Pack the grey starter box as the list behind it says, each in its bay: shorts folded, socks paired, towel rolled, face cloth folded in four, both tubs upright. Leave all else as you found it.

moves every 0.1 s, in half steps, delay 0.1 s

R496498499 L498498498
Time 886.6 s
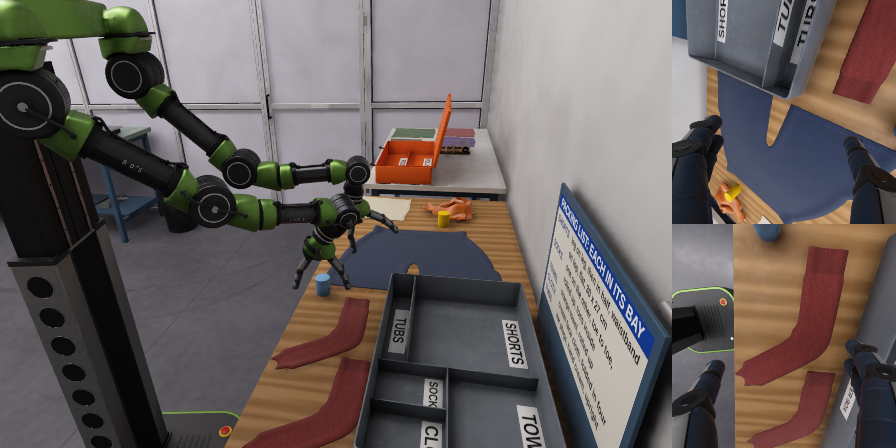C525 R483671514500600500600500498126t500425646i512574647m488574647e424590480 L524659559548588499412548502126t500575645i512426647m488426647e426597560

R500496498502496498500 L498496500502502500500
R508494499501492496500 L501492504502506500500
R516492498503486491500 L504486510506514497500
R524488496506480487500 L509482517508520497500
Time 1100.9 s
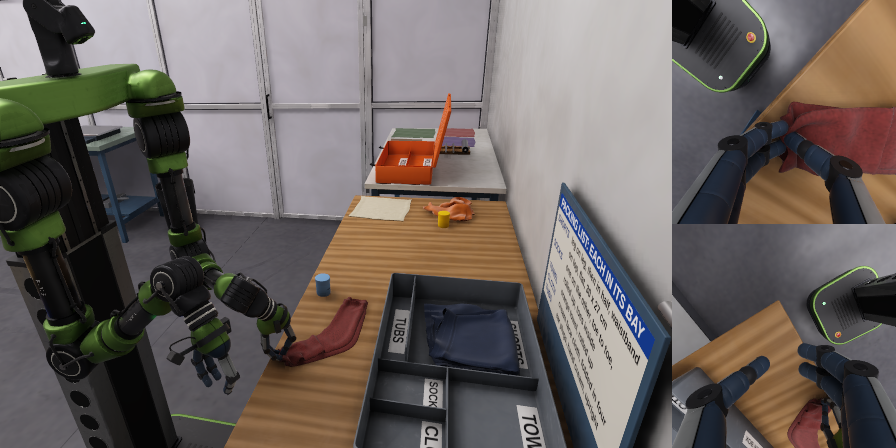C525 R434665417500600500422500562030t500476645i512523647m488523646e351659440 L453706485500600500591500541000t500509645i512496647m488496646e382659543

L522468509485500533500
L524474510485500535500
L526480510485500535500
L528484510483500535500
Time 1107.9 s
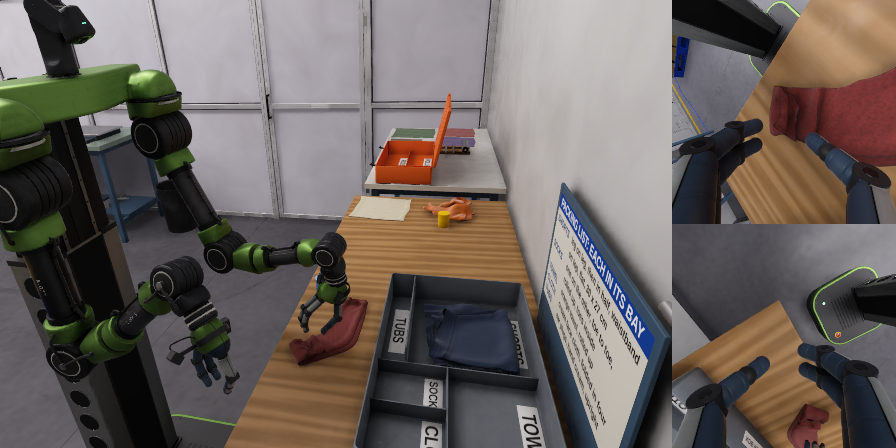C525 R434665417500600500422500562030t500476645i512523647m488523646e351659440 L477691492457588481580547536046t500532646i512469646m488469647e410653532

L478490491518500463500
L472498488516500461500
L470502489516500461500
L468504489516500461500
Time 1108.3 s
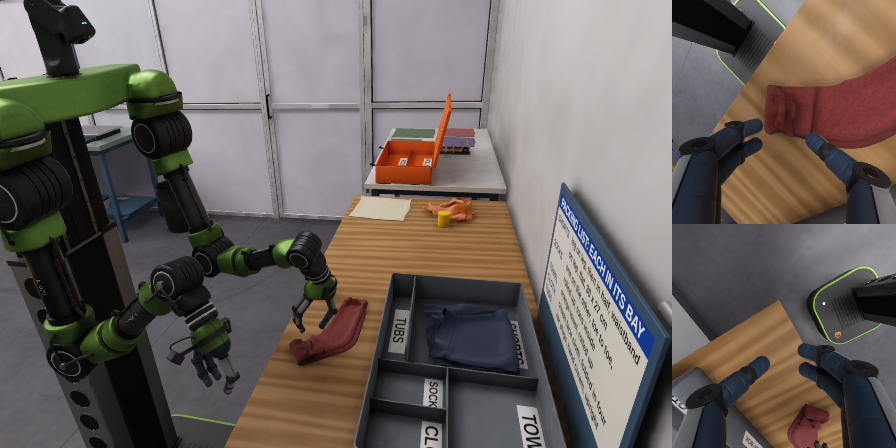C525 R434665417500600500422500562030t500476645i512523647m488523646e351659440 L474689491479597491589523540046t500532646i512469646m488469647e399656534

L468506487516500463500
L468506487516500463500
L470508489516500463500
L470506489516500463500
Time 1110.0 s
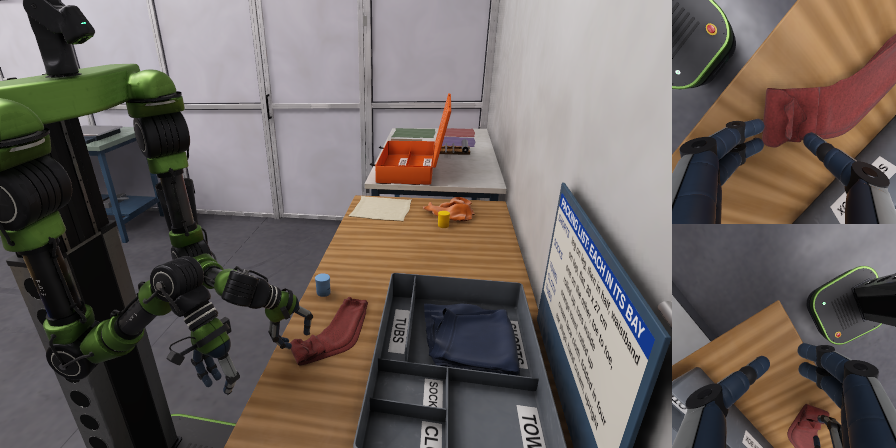C525 R434665417500600500421500562030t500476645i512523647m488523646e351659440 L465697487524596511588474539042t500530645i512471646m488471646e383659542

L495548505498500502500t500501500i500500501m500500501
L495542505m500499500
L494534503498500502500
L496522503
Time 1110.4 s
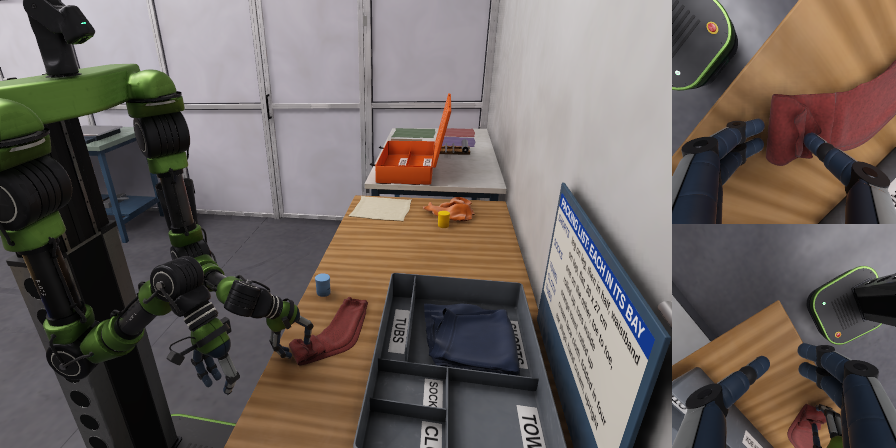C525 R434665417500600500422500562030t500476645i512523647m488523646e351659440 L464705488523597510588475539043t500530645i512471647m488471647e382659543

hold
hold
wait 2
L500498502502500498500t500496500i500505499m500504500
L502500502503500493500i500506499m500505500
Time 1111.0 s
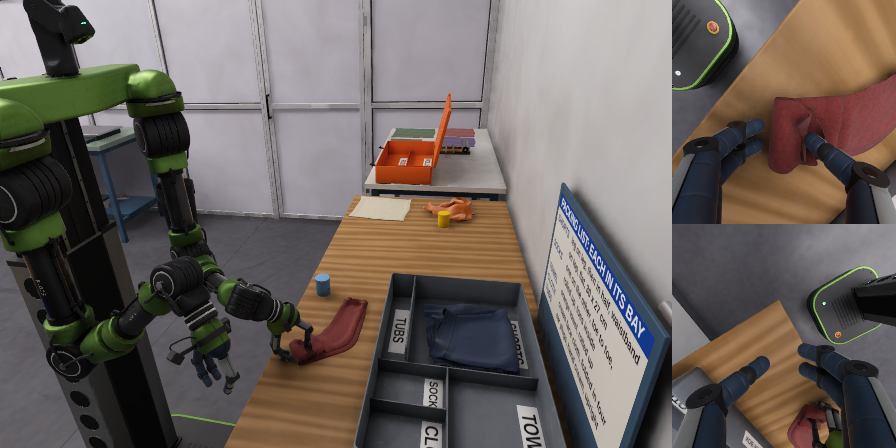C525 R434665417500600500422500562030t500476645i512523647m488523646e351659440 L464707488523597510589475539042t500530645i512471647m488471646e382659543

L504500501505500491500t500496500
L505500503504500489500t500496500i500505500m500505500
L505500503504500489500t500496500i500504500m500505500
L505500503504500489500t500496500i500504500
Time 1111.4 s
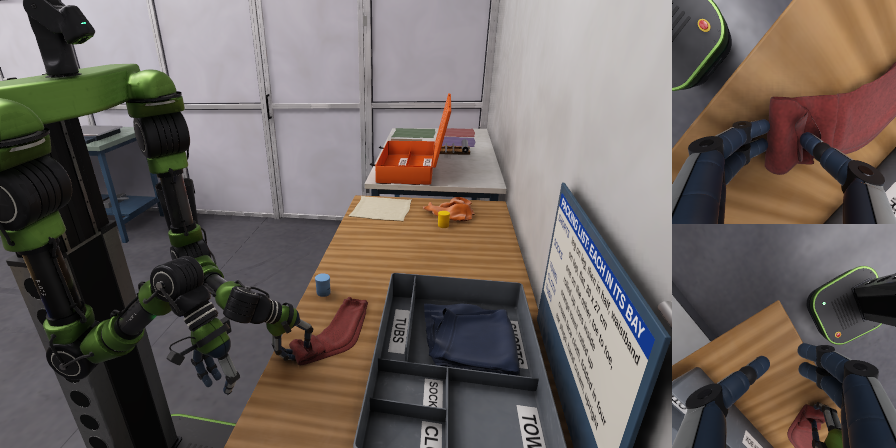C525 R434665417500600500422500562030t500476645i512523647m488523646e351659440 L465707488528595513587469539030t500525645i512478646m488477646e381659543

L505500503504500489500t500496500i500505500m500505500
L505500503504500489500t500496500m500505500
L505500503504500489500t500496500i500504500
L505500503504500489500t500496500i500504500m500505500
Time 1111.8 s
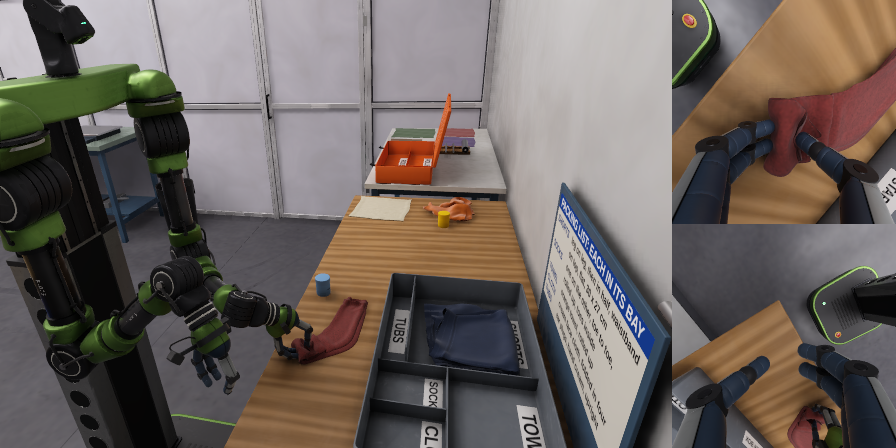C525 R434665417500600500422500562030t500476645i512523647m488523646e351659440 L466707489534593515585462538021t500520645i512482646m488482646e381659543

L505500505504500489500t500496500i500504500m500505500
L505500505504500489500t500496500i500504500m500505500
Lt500496500i500505500m500505500
Lt500496500m500505500
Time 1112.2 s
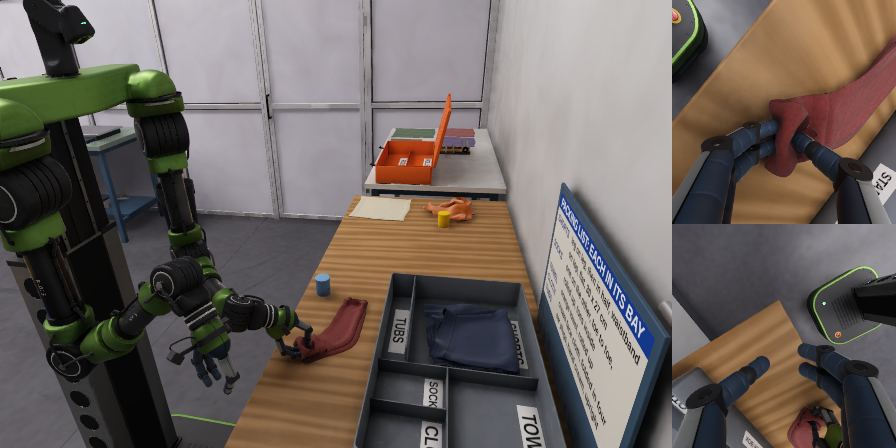C525 R434665417500600500422500562030t500476645i512523647m488523646e351659440 L467707489540590518582457537012t500516645i512487647m488487647e381659543

Lt500495500i500505500m500505500
L498500500t500495500i500505500m500506500
Lt500495500i500505500m500506500
Lt500494499i500506499m500507499
Lt500498499i500507499m500508499
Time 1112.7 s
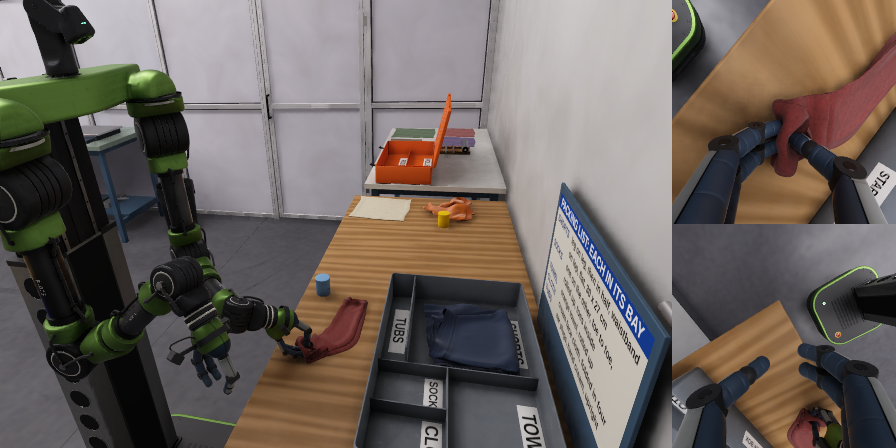C525 R434665417500600500422500562030t500476645i512523647m488523646e351659440 L467707489540590518582456537006t500514647i512490648m488490648e381659543

Li500507499m500509499
Li500507499m500504498
Li500508499m500502498
Lt500486494i500510495m500512494
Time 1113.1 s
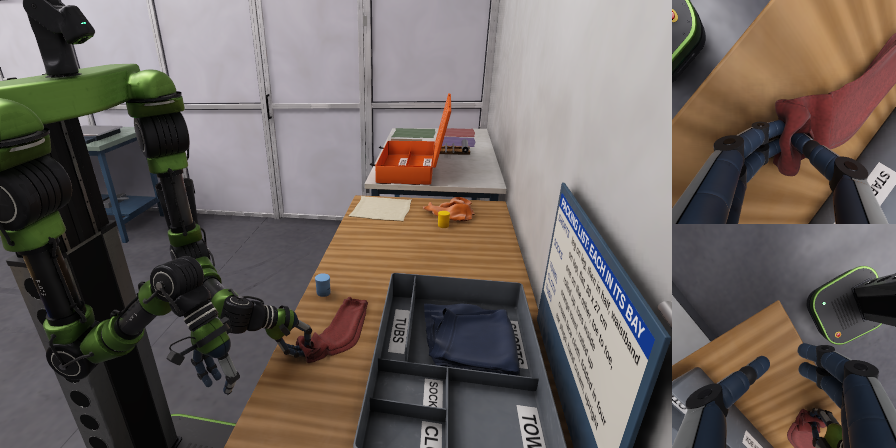C525 R434665417500600500421500562030t500476645i512523647m488523646e351659440 L467707489540590518582456537006t500516647i512494648m488493648e381659543

Lt500477489i500516491m500519491
Lt500471484i500520488m500524488
hold
hold
Lt500472485
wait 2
L500496502497500505500
L502494502494500511500
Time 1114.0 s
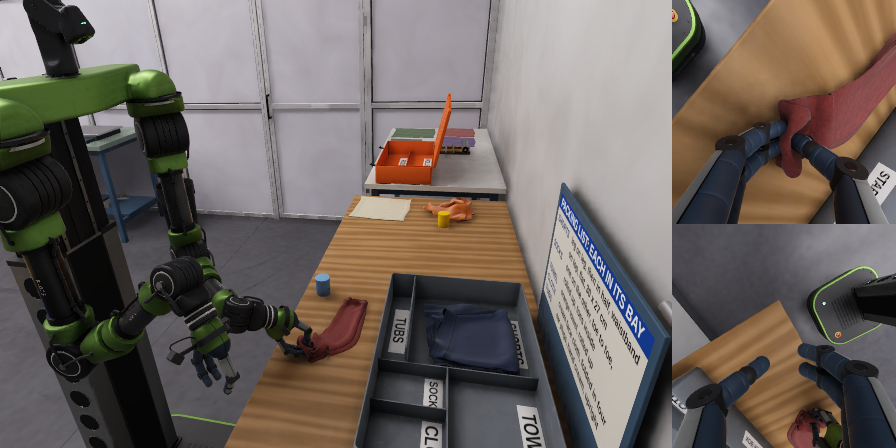C525 R434665417500600500422500562030t500476645i512523647m488523646e351659440 L467707489540590518582456537003t500515646i512495647m488494647e381659543

L505490503491500520500
L507488505490500526500
L507486505487500530500
L509486505485500535500
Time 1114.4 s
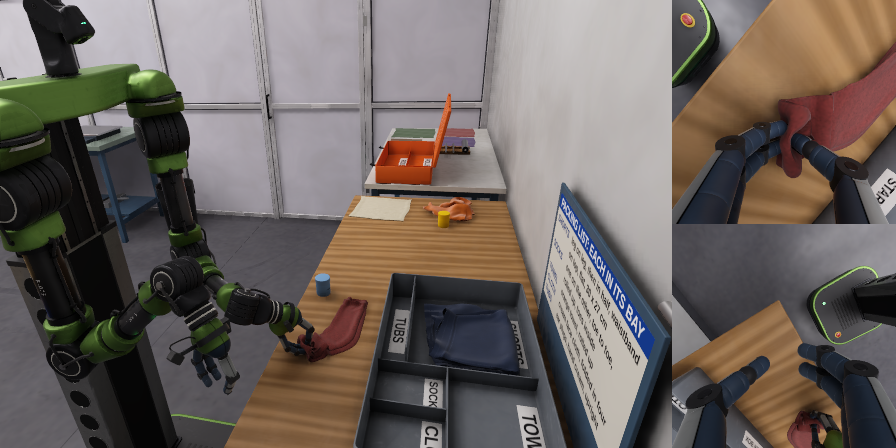C525 R434665417500600500422500562030t500476645i512523647m488523646e351659440 L468706490528595512587469539003t500514646i512495647m488494647e383659542

L509484505484500537500
L509484507484500537500
L509486507484500537500
L511488506484500537500
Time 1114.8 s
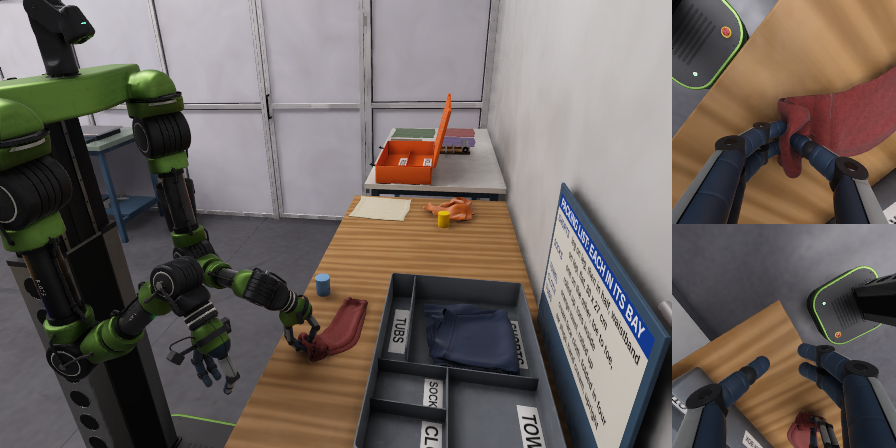C525 R434665417500600500422500562030t500476645i512523647m488523646e351659440 L469704490506600503591493541003t500514646i512494647m488494648e387658539

L513488508484500539500
L515490508484500539500
L515492508484500537500
L515492508484500537500
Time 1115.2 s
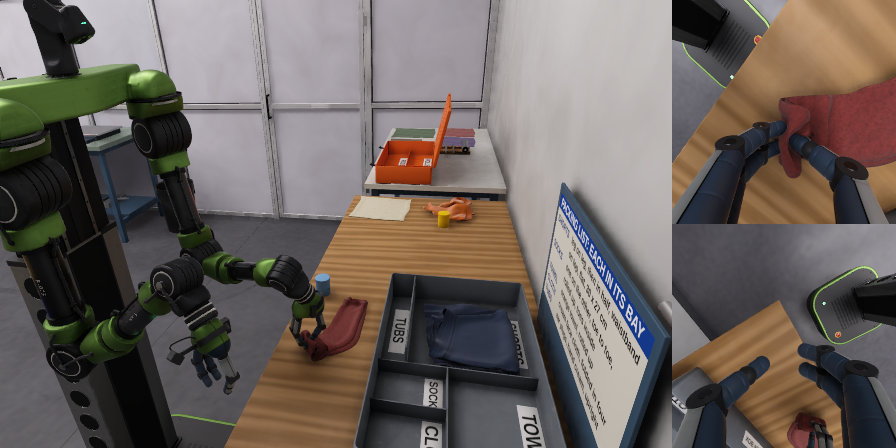C525 R434665417500600500422500562030t500476645i512523647m488523646e351659440 L471702491482598493589519540002t500513645i512494647m488494648e396657536

L515492508484500537500
L516492510482500537500
L516496510482500537500
L516498510484500537500
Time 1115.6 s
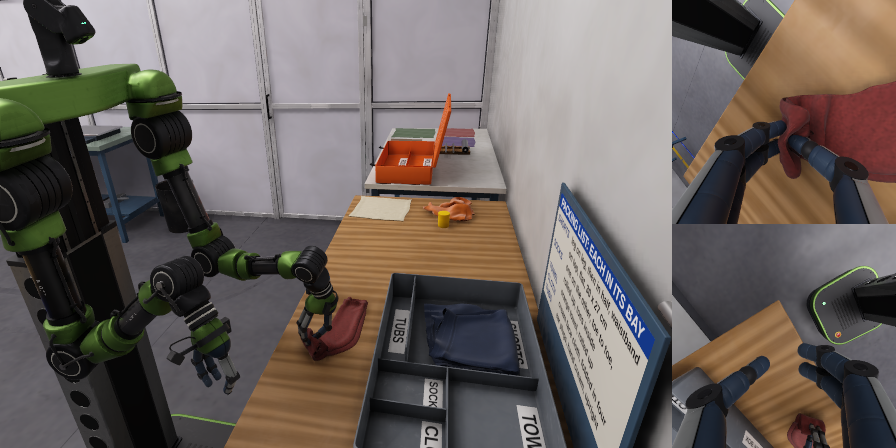C525 R434665417500600500422500562030t500476645i512523647m488523646e351659440 L474701492460590482582544537002t500513645i512494647m488494648e406654534

L516500510484500537500t500474487
L516502510484500537500
L518504509484500537500
L517506507484500537500
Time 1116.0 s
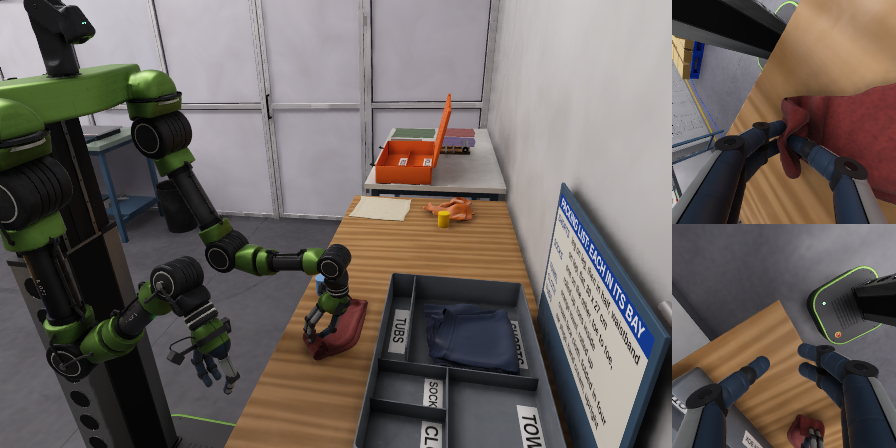C525 R434665417500600500422500562030t500476645i512523647m488523646e351659440 L476701493440576474569565531002t500512645i512494647m488493648e418649533

L515504508485500535500
L513504508487500530500
L511502506490500524500
L507502505491500518500
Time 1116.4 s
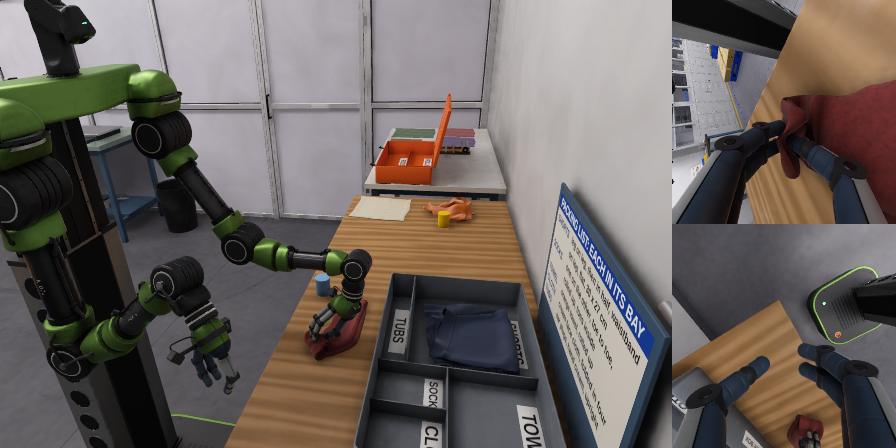C525 R434665417500600500421500562030t500476645i512523647m488523646e351659440 L479702494426559468554581524001t500511644i512493648m488493648e430642532

hold
hold
L498498500
L498498500500500500500
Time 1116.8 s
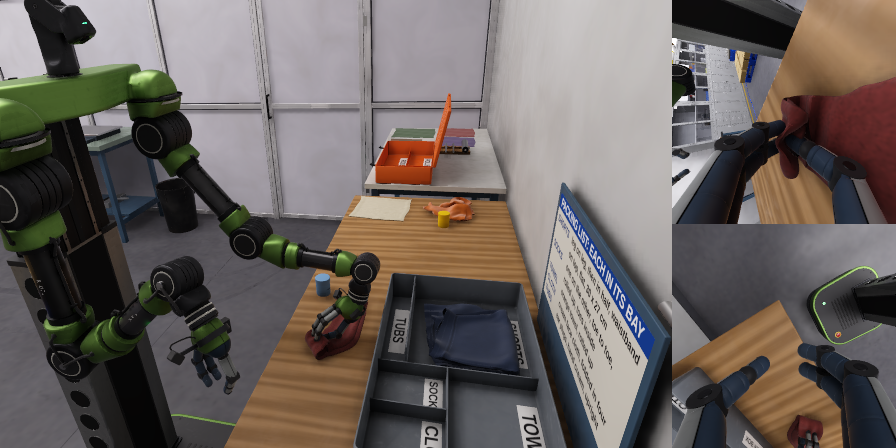C525 R434665417500600500421500562030t500476645i512523647m488523646e351659440 L480702495423553466549585522000t500511644i512493648m488493648e432640533

hold
hold
L507502503501500496500
L513504506503500493500
L511504506
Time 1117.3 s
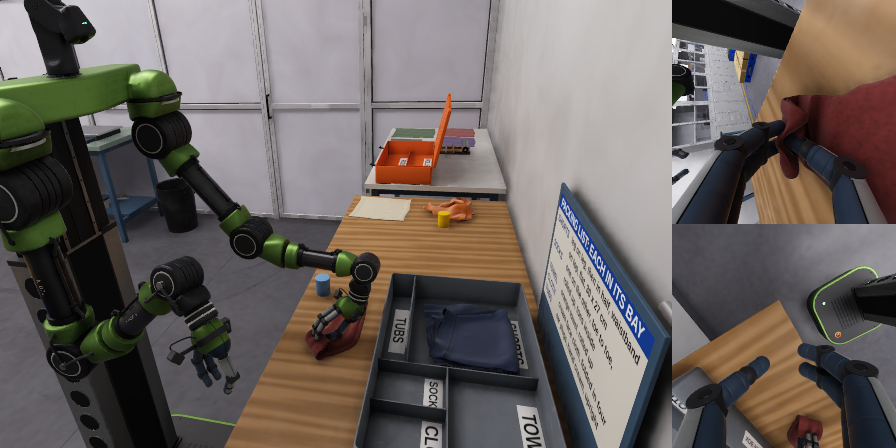C525 R434665417500600500422500562030t500476645i512523647m488523646e351659440 L481702495423555466550584522000t500511644i512493648m488493648e433640533

hold
hold
hold
L498496500t500477488
L496496501t500483492i500515492m500517491
